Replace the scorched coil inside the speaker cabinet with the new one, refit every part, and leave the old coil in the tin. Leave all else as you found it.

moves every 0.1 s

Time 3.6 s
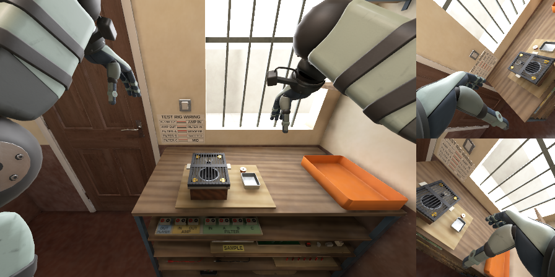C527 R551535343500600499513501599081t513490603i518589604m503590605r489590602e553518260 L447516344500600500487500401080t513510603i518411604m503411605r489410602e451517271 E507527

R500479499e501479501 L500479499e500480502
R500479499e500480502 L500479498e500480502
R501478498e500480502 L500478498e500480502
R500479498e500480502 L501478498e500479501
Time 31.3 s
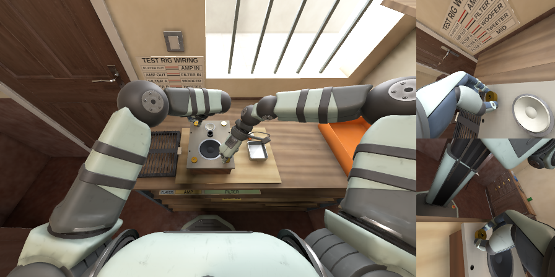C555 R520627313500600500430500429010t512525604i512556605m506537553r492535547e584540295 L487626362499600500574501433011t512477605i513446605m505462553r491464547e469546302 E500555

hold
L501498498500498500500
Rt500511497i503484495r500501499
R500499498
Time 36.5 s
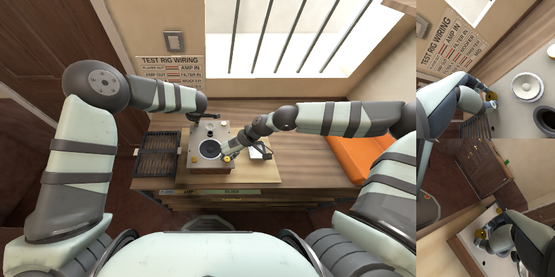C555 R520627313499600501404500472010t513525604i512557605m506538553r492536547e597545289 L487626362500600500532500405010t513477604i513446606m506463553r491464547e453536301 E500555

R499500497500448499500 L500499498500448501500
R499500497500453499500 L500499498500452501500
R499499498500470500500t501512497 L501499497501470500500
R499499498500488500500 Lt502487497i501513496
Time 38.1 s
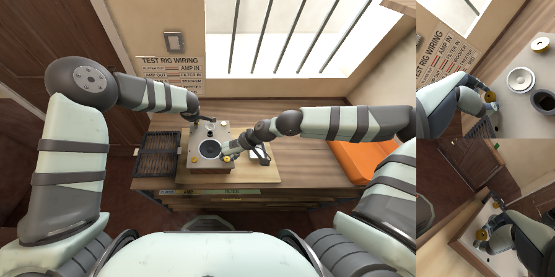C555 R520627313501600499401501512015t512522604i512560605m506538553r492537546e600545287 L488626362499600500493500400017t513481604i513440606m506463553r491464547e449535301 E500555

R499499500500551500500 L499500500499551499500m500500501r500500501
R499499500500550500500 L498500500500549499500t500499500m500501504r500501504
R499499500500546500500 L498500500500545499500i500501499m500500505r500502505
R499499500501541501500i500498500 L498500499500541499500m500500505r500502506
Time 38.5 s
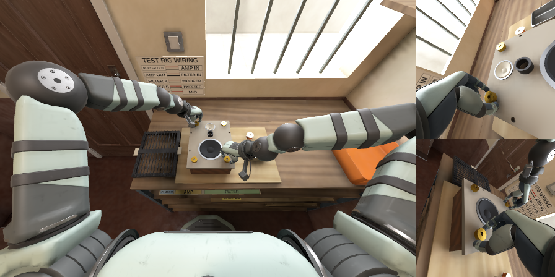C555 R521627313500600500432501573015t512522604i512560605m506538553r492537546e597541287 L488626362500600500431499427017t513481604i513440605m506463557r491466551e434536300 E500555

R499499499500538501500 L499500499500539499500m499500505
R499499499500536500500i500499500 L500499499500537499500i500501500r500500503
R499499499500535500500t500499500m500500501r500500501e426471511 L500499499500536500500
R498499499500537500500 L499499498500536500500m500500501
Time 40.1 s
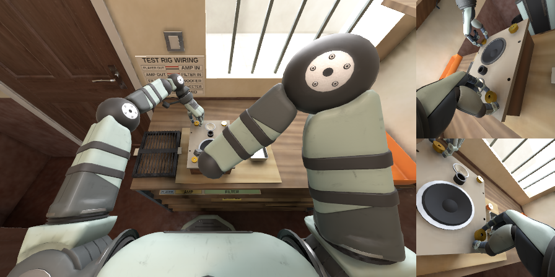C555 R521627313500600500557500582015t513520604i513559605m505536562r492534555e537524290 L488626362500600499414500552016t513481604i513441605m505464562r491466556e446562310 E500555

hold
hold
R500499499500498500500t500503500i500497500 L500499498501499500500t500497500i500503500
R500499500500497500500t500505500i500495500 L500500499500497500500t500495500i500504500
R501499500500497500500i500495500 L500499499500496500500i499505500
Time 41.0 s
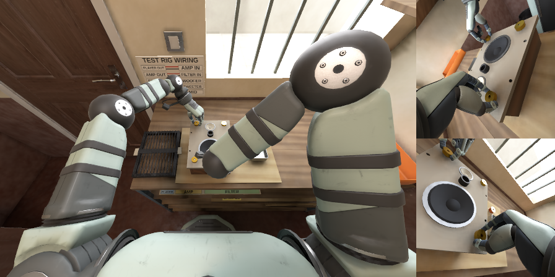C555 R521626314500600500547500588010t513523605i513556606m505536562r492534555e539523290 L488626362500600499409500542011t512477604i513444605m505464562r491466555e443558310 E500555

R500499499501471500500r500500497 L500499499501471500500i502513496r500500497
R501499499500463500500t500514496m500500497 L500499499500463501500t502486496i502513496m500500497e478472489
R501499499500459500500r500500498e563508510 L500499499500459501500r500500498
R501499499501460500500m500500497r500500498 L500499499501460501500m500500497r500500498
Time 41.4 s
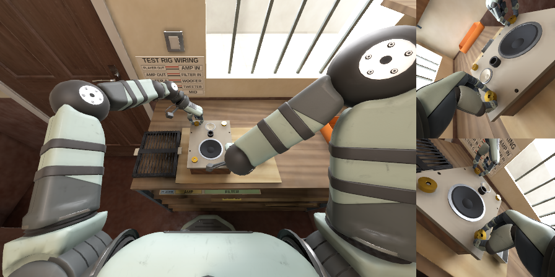C555 R521627314500600499497501600010t513524604i512555605m505537558r492534552e557524293 L488626362500600499400500492009t512476604i513445605m505463558r491466552e435547305 E500555

R501499499501463500500 L500499499501463500500
R501499499501465500500m500500497r500500498 L500499499501465500500m500500497r500500498
R501499499500464500500e576538488 L500499499501464500500
R501499499500463500500m500500498r500501498 L500499499500464500500m500500498r500499498
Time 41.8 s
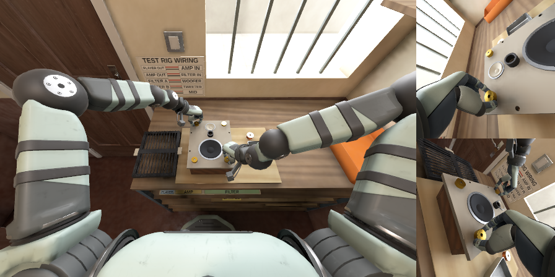C555 R520627313500600500447500585010t513524604i512555605m505537555r492534550e587535291 L488626362500600500419500442009t512476604i513445605m505463555r491466550e431539301 E500555

R501499499500460500500 L500499499500462500500
R501499499500456499500 L500499499500457501500m500499498r500499498
R501499499501451500500m500501499r500501499 L500499499501452501500e530495503
R501499499500448500500 L500499499501449501500
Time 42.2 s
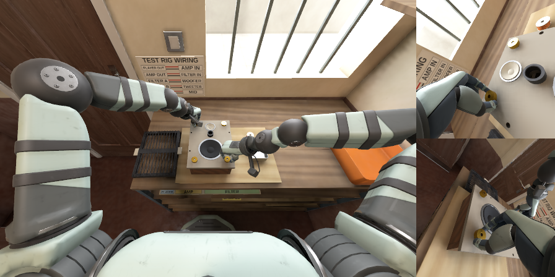C555 R520627313500600500407500537010t514524604i512556605m505537554r492535548e602545285 L488626362500600500468500405010t513476604i513445605m505463553r491465548e438535301 E500555

R501499499500448500500 L500499499500449500500
R500500498500448500500e477497518 L500499499500449500500
R500499498500448499500 L500499499501449501500
R500499498500448499500 L500499499501448501500
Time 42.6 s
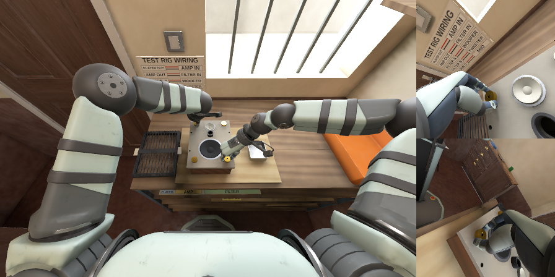C555 R520626313500600501407500464010t513525604i512557605m505538553r492536548e594543291 L488626362500600500540500409010t512476604i513445605m505462553r491465547e458539302 E500555

R499499498500452499500 L499499499500451500500
R499499498499469499500 L500499498500469500500
L500498498500488500500
R500499498500498500500
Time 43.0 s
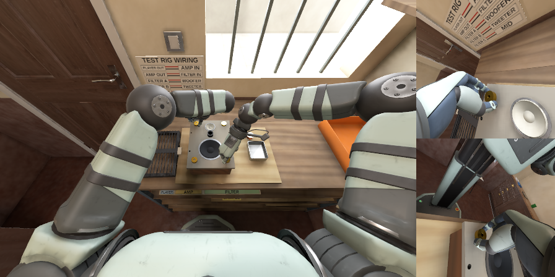C555 R520626313500600500432500426010t513525604i512556605m505538553r492536548e580539296 L488626362500600500577500437010t512476604i513445605m505462553r491465547e473548301 E500555

Rt500512496i503483495r500501499
R500499498
Rt500509498i502488497 Lt503490497i501510497r500499499
R500499498500502500500t500504499i500496499r500499500 L500499498500502500500t501497499i500503499r500499500
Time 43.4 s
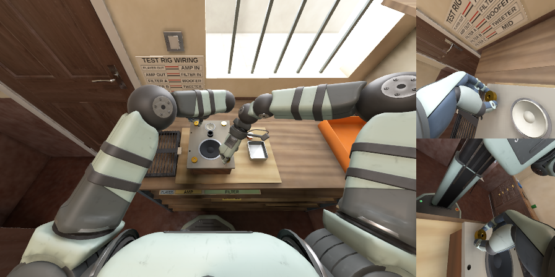C555 R520626313500600500433500426010t512524604i513556605m505538553r492537547e580539296 L488626362500600500577500437010t512476604i513445605m505462553r491465547e473548302 E500555

R500499498500506500500t501500500i500501500r500499501 L500499498500506500500t500501500i500499500r500501500
R500499499500521500500t501500500i500501500e524511494 L499499499500521500500r500501501
R500499499500538499500t501500500i500501500 L499499500500538499500t500501500
R500499499500547500500t501499500i500501500 L499499499500547499500t500501500i501500500
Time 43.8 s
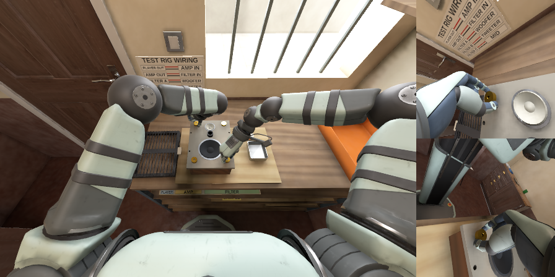C555 R520626313500600500414500449013t512523604i512559606m505538553r492536548e589542293 L488626362500600500555500416013t512478604i513443605m505462553r491465548e464541302 E500555

R499499499500550500500t500498500i500502500 L498499498500550499500t499501500i500499500
R499499500500551500500t500498500 L498500498499551499500
R499499501500552500500e517506487 L498500499499551499500
R499499501500552500500 L498500500500551499500
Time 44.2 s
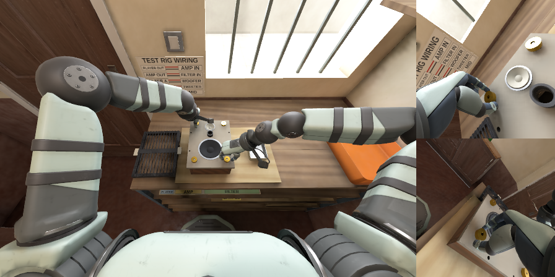C555 R520626313500600500402500521015t512521604i512561606m505538553r492536548e602546286 L488626362500600499484499401014t512479604i513442605m505462553r491465548e443535301 E500555

R499499499500550500500t500499500i500499500m500500501r500500501 L498500500500550499500t500501500m500501502r500500502
R499499499500545500500m500499504r500499504 L498500499500546499500t501501500m500501505r500501504
R499499500500541501500t500499500m500499504 L498500499500542500500
R499500500500538501500m500499503 L499500500500539500500m500500504r500501503
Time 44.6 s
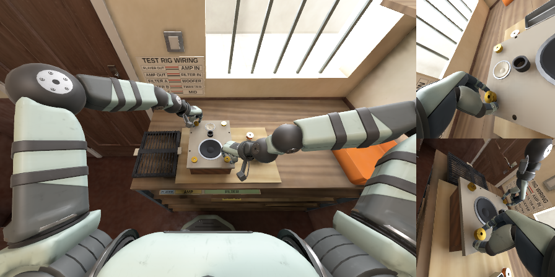C555 R521626313500600500437500577015t512521604i512560606m505537556r492535551e594539289 L488626362500600500426500433015t512480604i513442605m505464557r491466551e432538301 E500555

R498500499500536500500i500499500m500500504r500499503e436469517 L500500499500536499500m500500504r500500503
R498499499500536500500m500500504r500499503 L499500499500535499500i499499500m500500504r500500503
R498499499500537500500t500499500m500500504 L499500499500536500500m500500502
R499499498500540500500m500500502r500500502 L500499498499539500500m500500501
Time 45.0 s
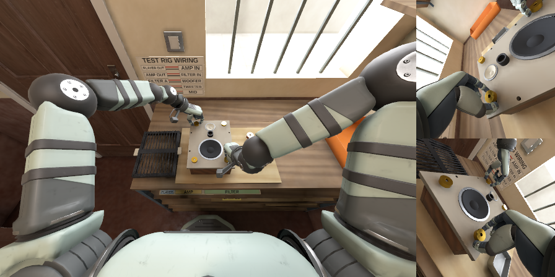C555 R521627314501600500484500599015t512520604i512560606m505536561r492534554e564526293 L488626362500600500402500480015t513480604i513441605m505464561r491466555e433544304 E500555

R499500498500543501500 L501499498499542500500m500500501
R500500499500547501500m500501501e446500495 L501499498500546500500r500500501
R501500500499546500500 L501500498500545500500
R501500499499530500500m500500501 L501499497499529500500
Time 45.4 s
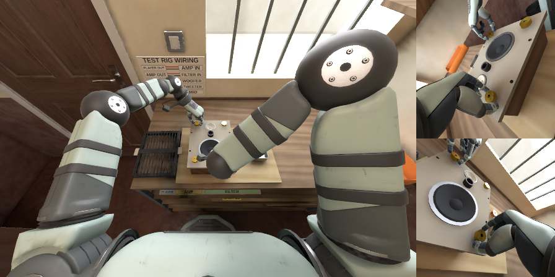C555 R521626314500600500548500588016t512520604i512559606m505537562r492534555e540524291 L488626362500600501410500544015t513480604i512441605m505464562r491466555e444559310 E500555

R500500498500511500500 L501499497499511500500
hold
hold
R501499499500500500500
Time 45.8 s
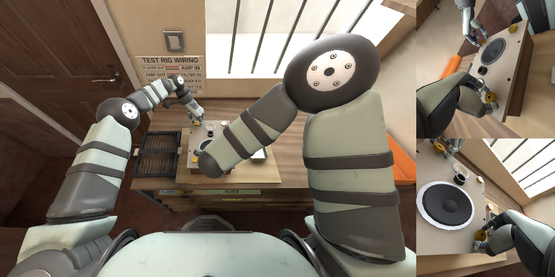C555 R521626313500600500556500583016t512520604i512559606m505536563r492534555e537524290 L488626362500600500415500553015t513480604i512441605m505464562r491466556e446562310 E500555

hold
R501500499500499500500t500503500i500495499 L500499499500499500500t500497500i500504500
R501500499500498500500t500505500i500493499 L500499499500497500500t500496500i500505500
R500499498500497500500i500494500 L500498498500496500500t500496500i500505500
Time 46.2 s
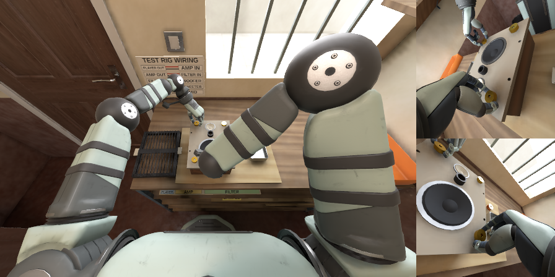C555 R521626314501600500555500583013t512521604i512556605m505536563r492534555e538524290 L488626362500600500414500551012t513479604i512443605m505464562r491466556e445562310 E500555

R500499498500496501500t501501500i501498500 L500499498500496500500t500501500i500501500
R500500499500495501500t501507498i501493498m500500499r500500499 L500499498501495500500t500495499i501506498r500500499
R500500499500493500500t501511497i502487496m500500497r500500497 L500499498501493501500t501489497i502511496m500500498r500500497
R500499499501486500500t501513496i502486495 L500499498500486501500t501486496i502514496m500500497
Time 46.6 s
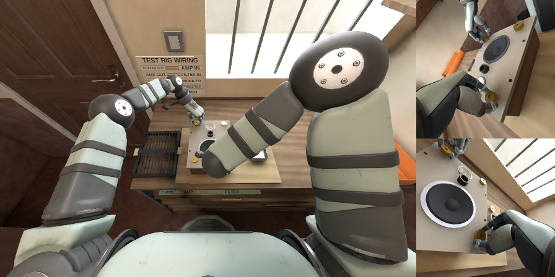C555 R521626314500600500549500587011t513522604i512555605m506536561r492534554e539524290 L488626362500600500410500544011t512478604i513445605m505464561r491466554e443558309 E500555

R500499498501475500500t501514496i502485495m500500497 L500499498500476500500
R500499498500466500500m500500497r500500498 L499499499500467500500m500500497r500500498
R500499498500461500500t500509498i502490498r500500498e554505509 L500499499501461500500t503487496r500500498e477475489
R501499498501460500500t500511497i502489497m500500497r500500498 L500499499501459500500t503488497m500500497r500500498
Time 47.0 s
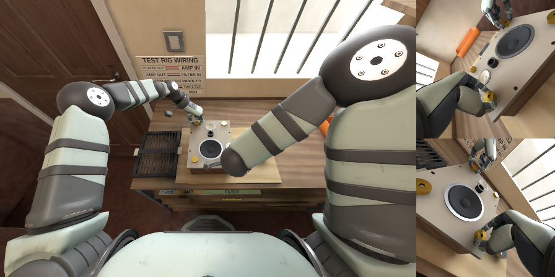C555 R521626314500600499505501600010t513523604i512555605m506536558r492534551e553523292 L488626362500600500400500500010t512477604i513445605m505464557r491466552e436548306 E500555

R501499499501462500500t500509498i502489497r500500498 L500499499501461501500r500500498
R501499499500464500500t499505499i501493498m500500497r500500498 L500499499500464501500
R501499499500464500500r500501498 L500499499500465500500m500500498r500499498
R502499499501463500500t499506499i501492498m500501499e569538486 L500499499501464500500
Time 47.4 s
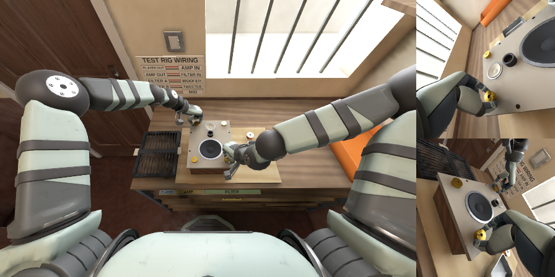C555 R520626313500600499453500588011t513523604i513556605m506537554r492534549e584533291 L488626362500600499415500448010t512477604i513445605m505464555r491466549e431540302 E500555

R501499499501462500500t499507499i501491498r500501499 L499499499501463501500
R501499498500459500500t500509498i502489497m500501499r500501499 L500499499500460501500m500499499r500499498
R500499498500454499500t499510497i502487496 L500499499500454500500e524494501
R500500498500449499500t499511497i502485496r500501499 L500499499501450500500
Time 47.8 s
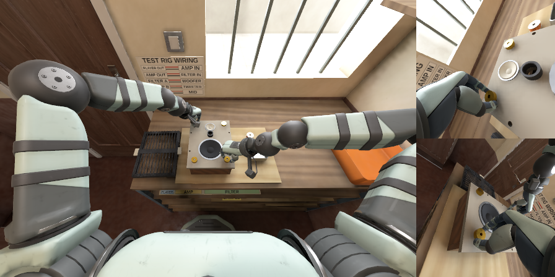C555 R520626313500600500411500546010t513524604i513556605m506538553r492535548e601545285 L488626362500600499460499408010t512477604i513445605m506463553r491464547e436536301 E500555

R500500498500448500500t499511497i502483495e495506508 L500499499501450501500
R500500498500448500500 L500498499501449501500
R501500498500448499500i503484495 L500499499500449500500
R500500497500448499500 L500499499500449500500
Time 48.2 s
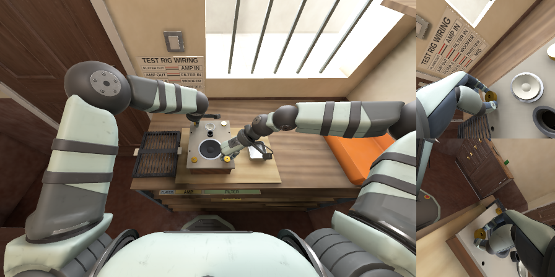C555 R520626313499600501404500472010t513525604i512556606m506538553r492536547e595544290 L488626362500600500532500405010t512477604i513445605m506463553r491464547e456538302 E500555

R500500497500449499500 L499498499500448501500
R501499497500460499500e459489517 L500498498501459501500
R501499498500479499500t501510497i502486496m500500499 L501498497501479500500t504486496m500499499r500499500
Rt502511496i502484495
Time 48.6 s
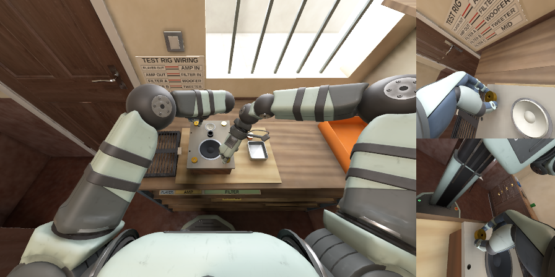C555 R520626313499600500432500426010t511525604i513556605m506538553r492536547e581540296 L488626362500600500577500436010t512477604i513445605m506462553r491464547e473547301 E500555

Rt502511497
hold
R501499498500501499500t501506499i501492498 L500499499500501500500t501494498i501507498
R501499498500503499500t500501500i501500500 L500499499500502500500t499500500i500501500
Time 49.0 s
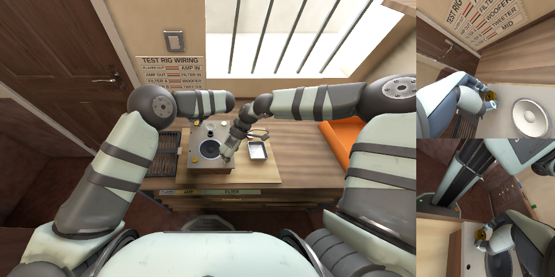C555 R520626313499600500433500426010t511524604i512556605m506538552r492536547e581540296 L488626362500600500577500436011t513477604i512445605m506462552r491463547e473547301 E500555

R501499498499513499500t500499500i500501500 L499499499500513500500t500501500i500499500
R501500498499531500500 L499499499499530500500t500501500
R500500499500544500500t501499500i500500499 L499499499499544499500
R499499499500550500500t500499500i500500499 L499499498500549499500t499501500i500499500
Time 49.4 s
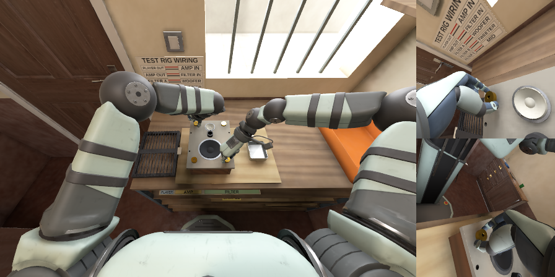C555 R520627313500600500410500457013t511523604i512559606m506538552r492536547e592543292 L487626362499600499547500412014t513479604i512443605m506462552r491463547e461540302 E500555

R499499500500551500500t500498500i500501500 L498500498500550499500i500498500
R499499500500551500500e523510484 L498500499499551499500t500501500
R499499500500551500500i500499500 L499500499499551499500m500500501
R499499500500551500500 L499500500500551499500m500501503r500501503
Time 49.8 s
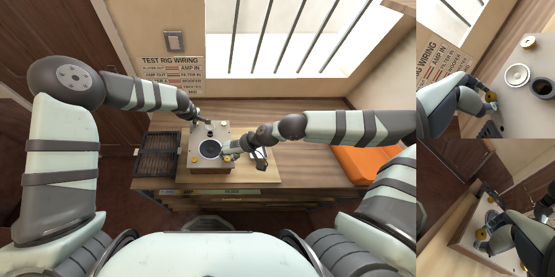C555 R520626313500600500405500530015t511521604i512561605m506538552r492536547e602546285 L488626362499600499475499403016t513480604i512441605m506462553r491463547e441534301 E500555

R499498500500548500500 L499500499500548499500m500502506r500502505
R499499499500543500500 L498500499500543499500m500502506r500502505
R499499499500539500500 L499500500500540499500m500500503r500501505
R499499499500537500500 L499499500500537500500t500501500m500500502r500501504
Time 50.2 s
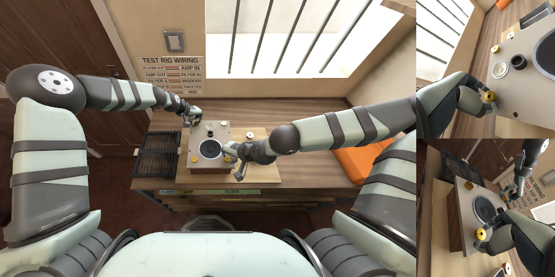C555 R521626313501600500442500581015t511521604i512560605m506538552r492536547e591537290 L488626362500600500422500438015t513480604i512441605m506464559r491466553e432538301 E500555

R498499499500536501500e432470514 L499499499500536500500m500500502
R498500499500536501500t501499500m500499504r500499504 L500499498500535499500m500500503
R499500499499538501500m500498506r500498505 L500500498499538500500
R499499499500541500500t501499500m500498506r500498506 L500499498499540500500
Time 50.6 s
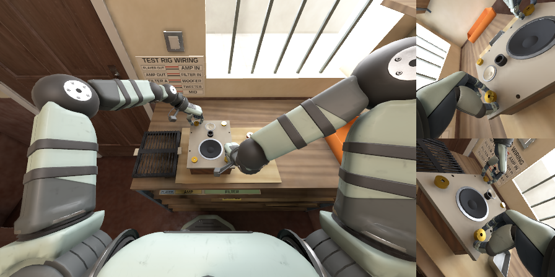C555 R521626314500600500491500600015t511520604i512559605m506536556r492535550e561525293 L488626362500600500401500487015t513481604i512441605m506464561r491466555e434545305 E500555

R500500499500545500500m500500505r500499504 L501499499500544500500
R500500499500549500500m500501504r500500503e450503496 L501499498500548500500m500500501
R500500499500539501500r500500502 L501500497499538500500
R501500498500520501500 L501499497499519500500
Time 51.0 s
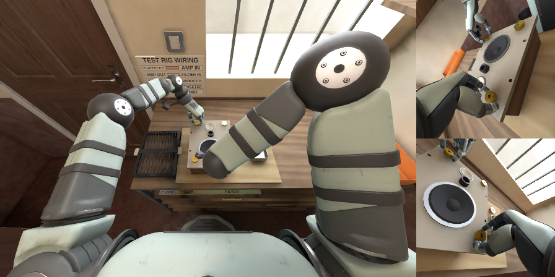C555 R521626314500600500552500585015t512520604i512559605m506536561r492534555e539524291 L488626362500600500412500548015t513481604i512441605m506464562r491466555e445560310 E500555

R501499498500506500500 L501498498500505500500
Rm499500501
hold
R500500499500499500500t500503500i500497500 L500499498500499500500t500497500i500504500
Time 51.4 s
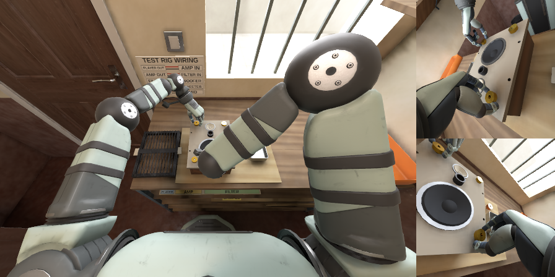C555 R521626314500600500557500582015t512520604i512559605m505536562r492534555e538524291 L488625362500600500415500552015t513481604i512441605m506464562r491466555e446562310 E500555

R501500500500497500500t501504500i500495500 L501500499500497500500t500496500i500506500
R501500499500496500500i500495500 L501499499500496500500
R501500499500496500500t500499500i500495500 L500499498500496500500t500501500i500502499
R500500499500495500500t500504499i501496499 L500499498500495500500t500496499i501506498m500500499
